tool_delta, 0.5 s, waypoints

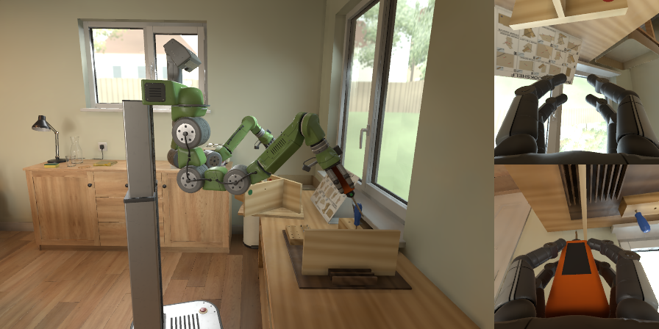R 341 268 951, 57 82 -5, 9 -1 100, 30, tips 19 -23 145, 18 24 145, -18 26 146, -18 -25 146. L 186 259 1707, 68 64 35, -45 0 89, 30, tips 19 23 146, 18 -23 147, -18 -23 146, -18 23 147. Base. Camera 1362, 0 20 98, 100 -1 0

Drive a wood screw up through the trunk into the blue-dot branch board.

R501503495500500500485t499535482i501450465m501450471r501550469 L501504499500500500501t500501499i500501500m500500500r500501500
